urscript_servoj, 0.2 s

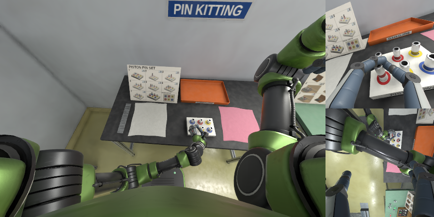R joints 29 84 123 20 115 -14, 234 -344 1501, 0 0 -100, 100 0 0, 126, tips 0 -75 146, 12 74 147, -12 74 147. L joints -73 2 97 -36 -46 125, 402 -231 953, 95 -3 -31, -15 -92 -36, 2, tips 0 13 144, 12 6 142, -12 -17 146. Torso joints 663. Base. Head 0 57. Camera 102 -2 1655, 54 0 -84, 0 -100 0
servoj([0.4994, 1.4661, 2.1528, 0.3461, 2.0053, -0.2450]) # right
rq_move(0) # right
set_thumb([0.000, -0.075, 0.146]) # right
set_index([0.012, 0.074, 0.147]) # right
set_middle([-0.012, 0.074, 0.147]) # right
servoj([-1.2670, 0.0388, 1.6880, -0.6237, -0.8027, 2.1901]) # left
rq_move(251) # left
set_thumb([0.000, 0.013, 0.144]) # left
set_index([0.012, 0.006, 0.142]) # left
set_middle([-0.012, -0.017, 0.146]) # left
set_torso([0.663])
set_base([0.000, 0.000, 0.0000])
set_head([-0.0008, 1.0004])

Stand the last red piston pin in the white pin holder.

servoj([-1.2718, 0.0370, 1.6825, -0.6442, -0.7969, 2.2067]) # left
rq_move(255) # left
set_thumb([0.000, -0.001, 0.138]) # left
set_index([0.012, 0.011, 0.138]) # left
set_middle([-0.012, 0.004, 0.137]) # left
